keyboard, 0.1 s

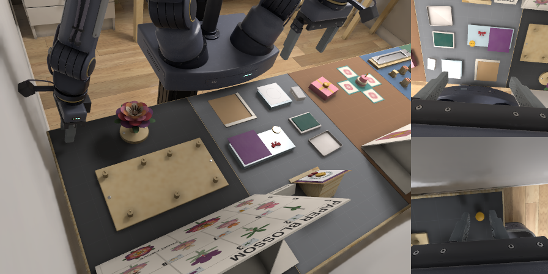R -234 640 474, -18 98 -10, -48 0 88, 34. L 317 369 600, 0 100 0, -88 0 -48, 110. Base. Camera 677, 16 77 62, 98 -20 0

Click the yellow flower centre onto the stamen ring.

R> a1 f1 w1
